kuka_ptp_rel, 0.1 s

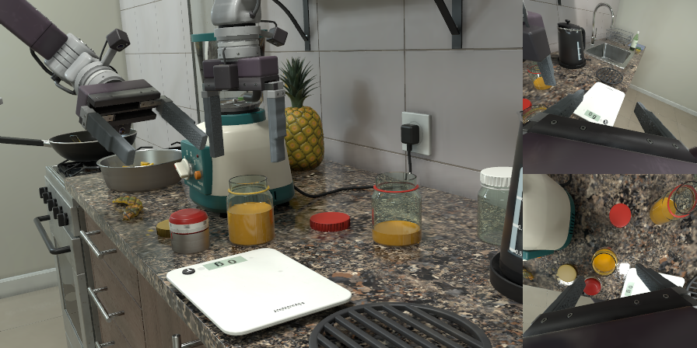R joints 22 50 78 0 52 -3, 488 -361 152, -1 0 -100, -32 -95 1, 110. L joints -34 69 66 74 67 51, 352 -292 188, -41 -79 -46, -89 46 0, 110. Torso joints 831. Camera -389 -684 327, 92 32 -22, 31 -95 -6

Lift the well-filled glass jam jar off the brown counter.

R: PTP_REL {A1 -0.25, A2 1.44, A3 -2.19, A4 0.33, A5 1.05, A6 0.48}
L: PTP_REL {A1 -2.59, A2 4.11, A3 0.71, A4 12.95, A5 1.11, A6 -6.92}
